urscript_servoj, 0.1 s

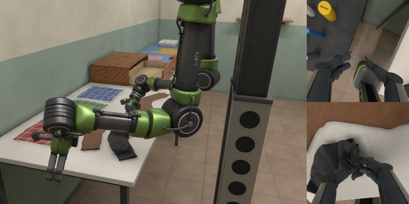R joints 17 -13 94 52 -81 86, 398 -199 26, 8 19 -98, -36 -91 -20, 0, tips 0 -6 141, 12 8 144, -12 7 144. L joints 36 -3 108 43 -106 77, 433 373 150, 20 6 -98, 26 -97 0, 34, tips 0 26 145, 12 -25 147, -12 -25 147. Torso joints 751. Base. Camera 21 938 642, 20 -91 -37, -97 -23 3
servoj([0.3005, -0.2243, 1.6453, 0.9141, -1.4128, 1.5000]) # right
rq_move(255) # right
set_thumb([0.000, -0.006, 0.141]) # right
set_index([0.012, 0.008, 0.144]) # right
set_middle([-0.012, 0.007, 0.144]) # right
servoj([0.6246, -0.0608, 1.8936, 0.7511, -1.8414, 1.3371]) # left
rq_move(187) # left
set_thumb([0.000, 0.026, 0.145]) # left
set_index([0.012, -0.025, 0.147]) # left
set_middle([-0.012, -0.025, 0.147]) # left
set_torso([0.751])
set_base([0.000, 0.000, 0.0000])

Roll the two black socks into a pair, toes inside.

servoj([0.1893, -0.2244, 1.6958, 0.7580, -1.3634, 1.6400]) # right
set_thumb([0.000, 0.015, 0.128]) # right
set_index([0.012, -0.011, 0.134]) # right
set_middle([-0.012, -0.011, 0.135]) # right
rq_move(186) # left
